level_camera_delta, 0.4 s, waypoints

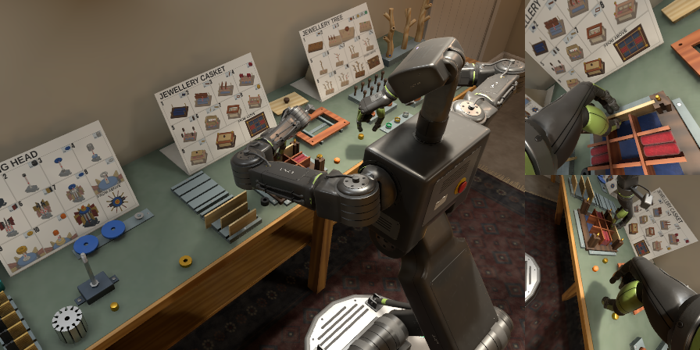R 353 997 1352, -2 100 1, -100 -2 -3, 18, tips 15 24 124, 16 70 126, 6 43 74, -10 40 66, -22 39 59. L 32 1058 1287, 4 100 -2, 80 -4 -60, 14, tips 15 -32 125, 23 -61 125, 6 -61 125, -10 -41 66, -21 -39 59. Base. Camera 1125, -1 67 75, 100 1 0

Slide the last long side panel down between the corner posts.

R500500500500501500501t500501500i500500500m500501500r500500500l500500500 L500483500499499499515t500508500i501491501m500491501r500500500l500500499 B500500500
